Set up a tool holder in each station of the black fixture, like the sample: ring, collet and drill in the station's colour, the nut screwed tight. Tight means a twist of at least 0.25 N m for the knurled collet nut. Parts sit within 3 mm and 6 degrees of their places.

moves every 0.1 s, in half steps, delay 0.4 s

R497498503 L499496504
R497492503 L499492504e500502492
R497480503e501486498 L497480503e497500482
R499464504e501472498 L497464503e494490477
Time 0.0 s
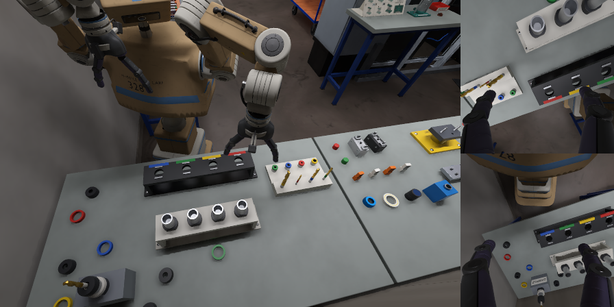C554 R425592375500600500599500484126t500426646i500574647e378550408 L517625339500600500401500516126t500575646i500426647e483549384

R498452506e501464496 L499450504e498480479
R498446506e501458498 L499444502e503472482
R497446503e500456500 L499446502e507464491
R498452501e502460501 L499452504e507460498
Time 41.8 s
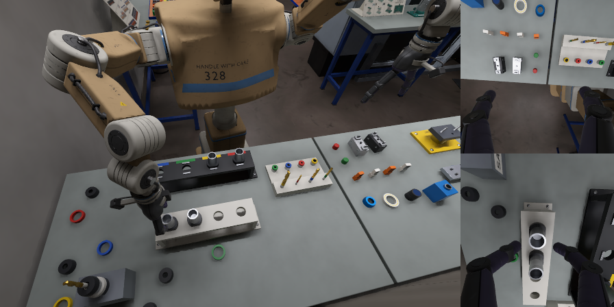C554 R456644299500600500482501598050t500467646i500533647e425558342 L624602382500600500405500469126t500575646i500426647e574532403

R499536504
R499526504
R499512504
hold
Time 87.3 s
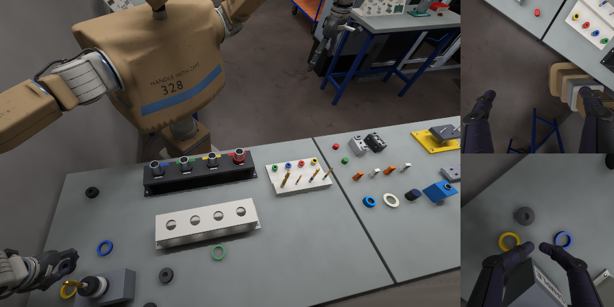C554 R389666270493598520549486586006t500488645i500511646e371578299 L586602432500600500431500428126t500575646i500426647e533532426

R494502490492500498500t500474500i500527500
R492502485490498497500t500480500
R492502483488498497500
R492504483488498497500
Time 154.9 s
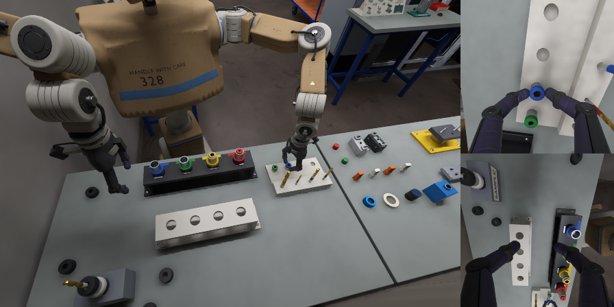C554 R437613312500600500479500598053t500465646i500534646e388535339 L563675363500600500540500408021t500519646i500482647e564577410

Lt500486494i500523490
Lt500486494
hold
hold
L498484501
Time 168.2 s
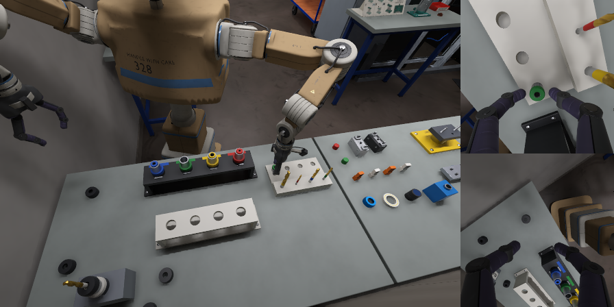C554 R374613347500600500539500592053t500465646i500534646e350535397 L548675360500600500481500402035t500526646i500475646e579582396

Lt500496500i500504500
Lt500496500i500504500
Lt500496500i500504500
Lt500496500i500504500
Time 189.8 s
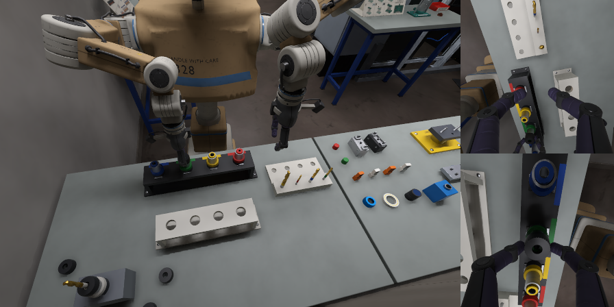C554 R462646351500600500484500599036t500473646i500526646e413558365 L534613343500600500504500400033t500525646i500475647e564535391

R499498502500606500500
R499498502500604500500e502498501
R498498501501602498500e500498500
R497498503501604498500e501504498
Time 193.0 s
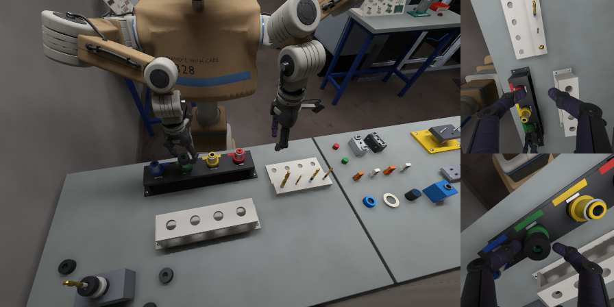C554 R462647351500600500594500467048t500467646i500532646e413555366 L534613343500600500504500400033t500525646i500475647e564535391

R499498504500390500500
R499498502500390500500
R499496502498390499500
R498496501498390499500e513480514
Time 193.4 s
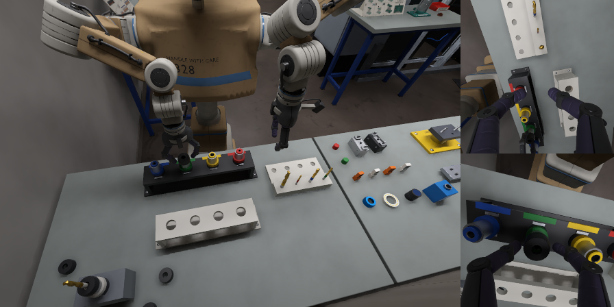C554 R462647351500600500589500545048t500467646i500532646e415551368 L535613343500600500504500400033t500525646i500475647e564535391

R497498503500392500500
R497498503500392500500e507494504
R498498501500392500500
R499498502500390500500e501504498
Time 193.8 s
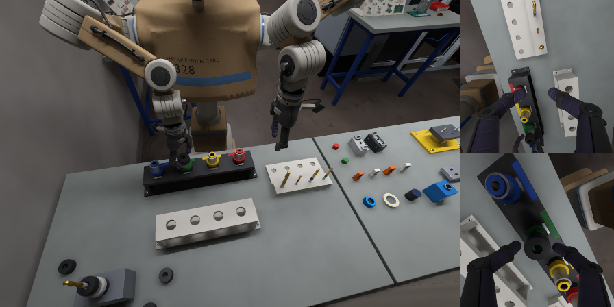C554 R462647351500600500518500598048t500467646i500532646e418545372 L535613343500600500504500400033t500525646i500475647e564535391

R499498502500392500500e497508495
R497498503500390500500
R497496503500392500500e502500501
R499496504500392500500
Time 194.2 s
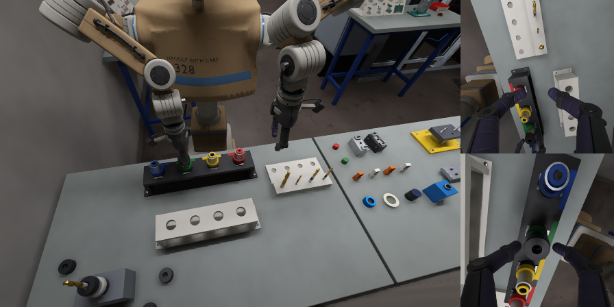C554 R462647350500600500442500581048t500467646i500532646e420544373 L534613343500600500504500400033t500525646i500475647e564535391

R499498502500390500500e499506496
R499498502500392500500
R498498501501392498500e497506497
R498498501501392498500
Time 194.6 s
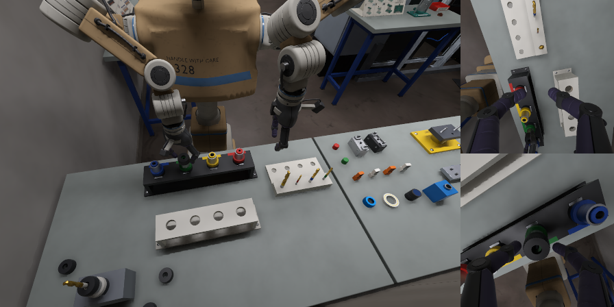C554 R462647351500600500401500514048t500467646i500532646e420544373 L535613343500600500504500400033t500525646i500475647e564535391

R498498501498392499500e501502498
R499496504498390499500
R499498504500396500500
R498498501500438500500
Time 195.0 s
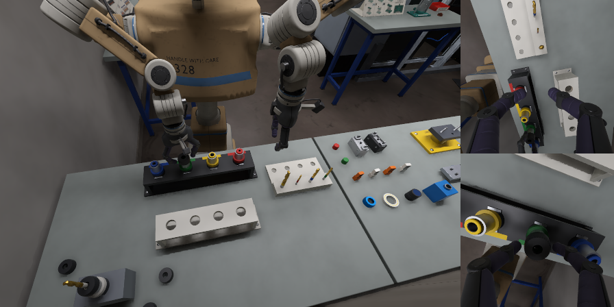C554 R462647351500600500422500437048t500467646i500532646e420544373 L535613343500600500504500400033t500525646i500475647e564535391

R498498501500476500500
hold
Rt500505500i500496500
hold
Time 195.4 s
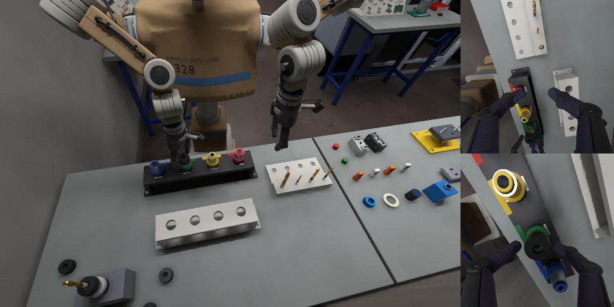C554 R462647351500600500479500402048t500467646i500532646e421543374 L534613343500600500504500400033t500525646i500475647e564535391

Rt500505500i500496500
Rt500505500i500496500
Rt500505500i500496500
Rt500503499i500496499
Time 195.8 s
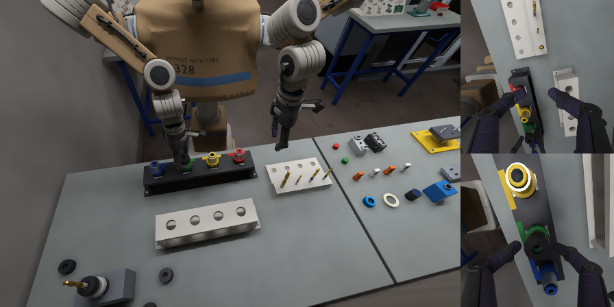C554 R462647351500600500490500401045t500469646i500530646e421542374 L534613343500600500504500400033t500525646i500475647e564535391

Rt500507498i500488497
Rt500512496i500481494
R499496502500508500500t500513496i500481494
R499496502500544500500t500514496i500481494
R499496502500582500500
R498496501500600500500
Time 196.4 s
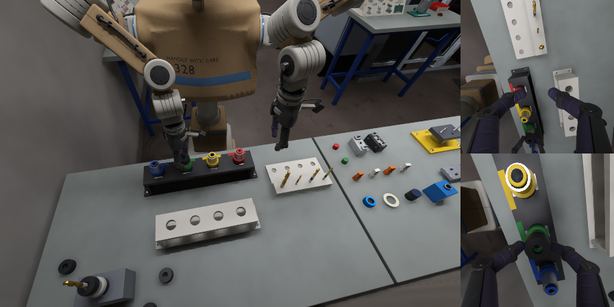C554 R462647351500600500490500401038t500473646i500527646e421542374 L535613343500600500504500400033t500525646i500475647e564535391

R498498501498606499500i500481494
R499498504498606499500
R497496503500604500500
R498496501500604500500
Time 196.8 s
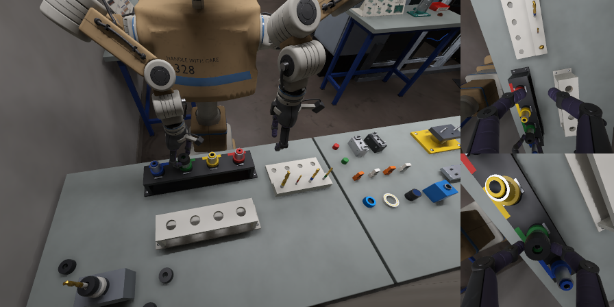C554 R462647351500600500443500418036t500474646i500526646e419545372 L534613343500600500504500400033t500525646i500475647e564535391

R499498502500606500500
R499496504500604500500
R498496501500606500500
R498498501500604500500e496516493
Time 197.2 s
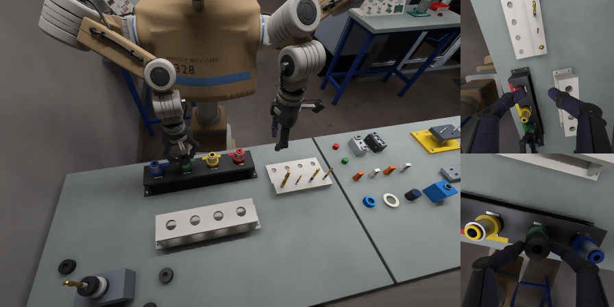C554 R462647351500600500402500482036t500474646i500526646e416549369 L535613343500600500504500400033t500525646i500475647e564535391

R499496504500606500500
R499496504500606500500
R498498501500604500500
R497496503500606500500
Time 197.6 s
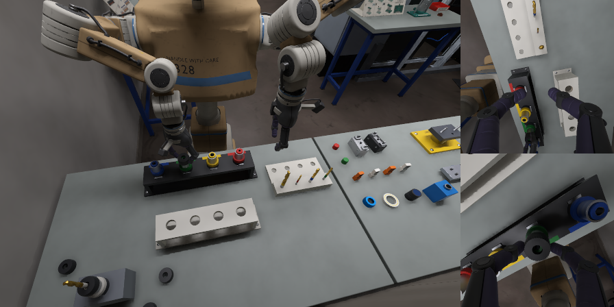C554 R462647350500600500412500548036t500474646i500526646e415552367 L534613343500600500504500400033t500525646i500475647e564535391

R499496504500606500500e499512496
R499498504500608500500e502504499
R499496504500604500500e502500501
R499496504500606500500e504498501
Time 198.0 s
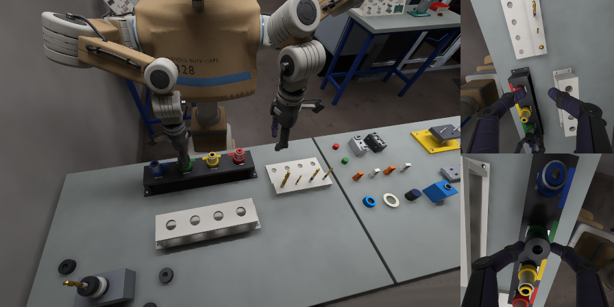C554 R462647350500600500471500596036t500474646i500526646e413556365 L534613343500600500504500400033t500525646i500475647e564535391

R499496504500604500500
R499496504501604498500e502498501
R499498502501606498500
R499496502500606500500e502500501
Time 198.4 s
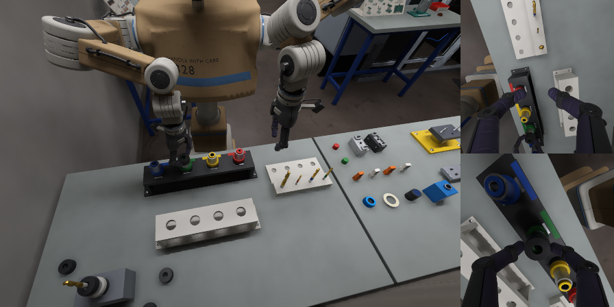C554 R462647351500600499556501583036t500474646i500526646e413557365 L534613343500600500504500400033t500525646i500475647e564535391

R499496504500606500500e502500501
R499496504500606500500e502498501
R499496502501608498500e500500500
R499496502501606498500
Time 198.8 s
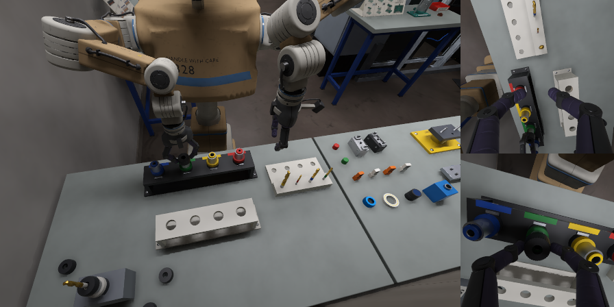C554 R462647350500600500598500519036t500474646i500526646e413558365 L534613343500600500504500400033t500525646i500475647e564535391

R499496504500606500500e501504498
R499498502500606500500e502502499
R499498502500598500500
R499496502500564500500
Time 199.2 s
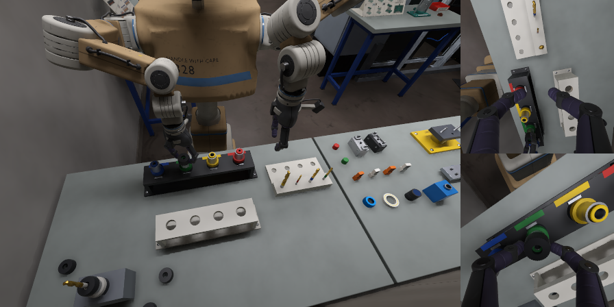C554 R462647351500600500583500445036t500474646i500526646e413558365 L534613343500600500504500400033t500525646i500475647e564535391

hold
hold
hold
Rt500507498i500490498
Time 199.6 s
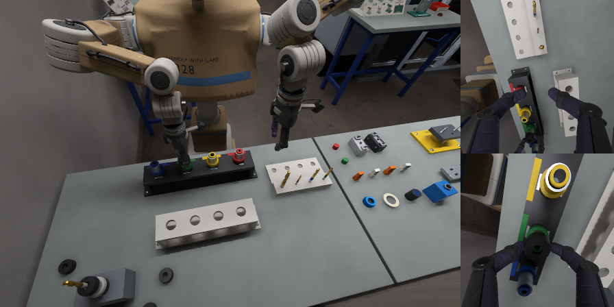C554 R462647351500600500532500405036t500474646i500526646e413559364 L534613343500600500504500400033t500525646i500475647e564535391

Rt500499500i500499500
Rt500498500i500502500
Rt500496500i500504500
Rt500496500i500504500
R497498503t500497500
Rt500498500i500502500
Ri500502500
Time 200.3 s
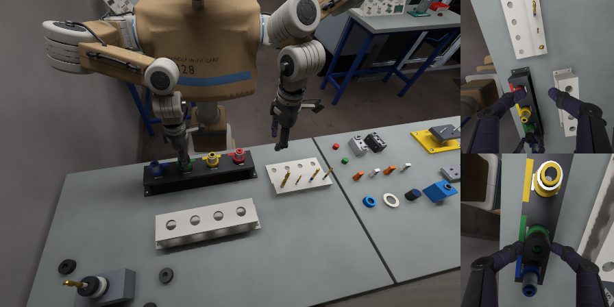C554 R462647350500600500531500405040t500471646i500528646e413559364 L534613343500600500504500400033t500525646i500475647e564535391

R499498504500478500500
R499498504500436500500
R499498502498406499500e504482507
R499496502500396500500
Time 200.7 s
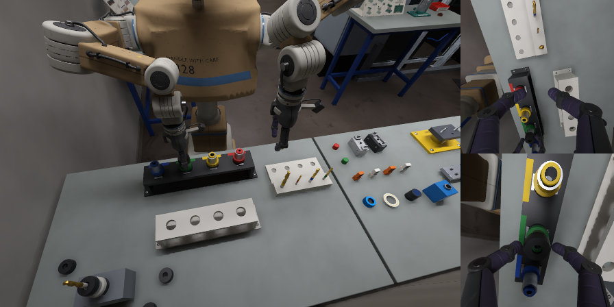C554 R462647351500600500531500405047t500468646i500531646e413559364 L534613343500600500504500400033t500525646i500475647e564535391

R497496503500394500500
R497498503500394500500e508482508
R498498501500394500500
R499498502500392500500
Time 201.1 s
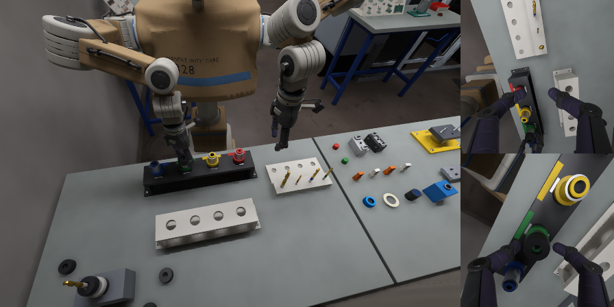C554 R462647351500600500579500439048t500467646i500532646e414556365 L534613343500600500504500400033t500525646i500475647e564535391

R499498504500394500500e509482511
R499496504500396500500
R499496502500396500500
R499498502500394500500
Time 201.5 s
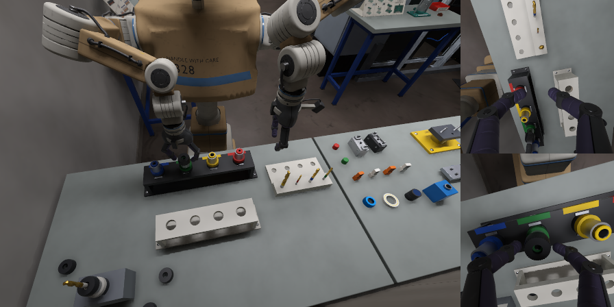C554 R462647350500600499599500513048t500467646i500532646e415552367 L534613343500600500504500400033t500525646i500475647e564535391

R497498503500394500500e513482512
R497496503500396500500
R497496503500396500500
R498498501500396500500
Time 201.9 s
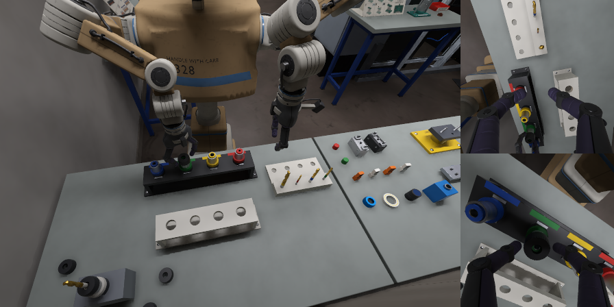C554 R462647351500600500569500572048t500467646i500532646e416549369 L534613343500600500504500400033t500525646i500475647e564535391

R499498502500394500500e507496504
R499498502500394500500e501504498
R499498502500394500500
R497498503500396500500e499504498
